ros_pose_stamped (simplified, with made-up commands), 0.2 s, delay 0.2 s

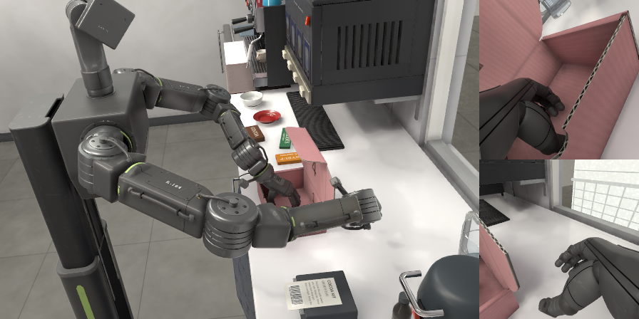R 626 -159 1006, -28 57 -77, 90 43 -1, 49, tips 13 8 105, 18 70 105, 3 70 105, -10 70 102, -24 72 92. L 480 15 900, 3 -1 -100, -92 39 -4, 36, tips 12 -15 104, 18 -63 105, 4 -63 105, -11 -64 102, -23 -66 92. Base. Camera 315 -1042 1725, 4 86 -51, 99 -10 -8
right_pose: {position: {x: 0.6265, y: -0.1590, z: 1.0060}, orientation: {x: -0.503, y: -0.795, z: -0.178, w: 0.289}}
right_gripper: {position: 0.0492}
right_thumb: {thumb_x: 0.0125, thumb_y: 0.0085, thumb_z: 0.1047}
right_index: {index_x: 0.0179, index_y: 0.0701, index_z: 0.1053}
right_middle: {middle_x: 0.0033, middle_y: 0.0704, middle_z: 0.1053}
right_ring: {ring_x: -0.0101, ring_y: 0.0701, ring_z: 0.1021}
right_little: {little_x: -0.0235, little_y: 0.0722, little_z: 0.0920}
left_pose: {position: {x: 0.4804, y: 0.0148, z: 0.8995}, orientation: {x: -0.550, y: 0.835, z: -0.013, w: 0.011}}
left_gripper: {position: 0.0358}
left_thumb: {thumb_x: 0.0123, thumb_y: -0.0150, thumb_z: 0.1041}
left_index: {index_x: 0.0180, index_y: -0.0634, index_z: 0.1049}
left_middle: {middle_x: 0.0035, middle_y: -0.0633, middle_z: 0.1050}
left_ring: {ring_x: -0.0106, ring_y: -0.0639, ring_z: 0.1018}
left_little: {little_x: -0.0229, little_y: -0.0657, little_z: 0.0920}
base: {forward: 0.0000, left: 0.0000, turn_left: 0.000}

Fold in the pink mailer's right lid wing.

right_pose: {position: {x: 0.6422, y: -0.1453, z: 1.0054}, orientation: {x: -0.506, y: -0.791, z: -0.182, w: 0.292}}
right_gripper: {position: 0.0494}
right_thumb: {thumb_x: 0.0126, thumb_y: 0.0086, thumb_z: 0.1048}
right_index: {index_x: 0.0172, index_y: 0.0709, index_z: 0.1058}
right_middle: {middle_x: 0.0033, middle_y: 0.0704, middle_z: 0.1057}
right_ring: {ring_x: -0.0101, ring_y: 0.0703, ring_z: 0.1022}
right_little: {little_x: -0.0234, little_y: 0.0722, little_z: 0.0920}
left_pose: {position: {x: 0.4798, y: 0.0160, z: 0.8900}, orientation: {x: -0.552, y: 0.834, z: -0.018, w: 0.014}}
left_gripper: {position: 0.0377}
left_thumb: {thumb_x: 0.0161, thumb_y: -0.0138, thumb_z: 0.1061}
left_index: {index_x: 0.0179, index_y: -0.0635, index_z: 0.1049}
left_middle: {middle_x: 0.0039, middle_y: -0.0636, middle_z: 0.1050}
left_little: {little_x: -0.0229, little_y: -0.0658, little_z: 0.0920}
base: {forward: 0.0000, left: -0.0001, turn_left: 0.000}
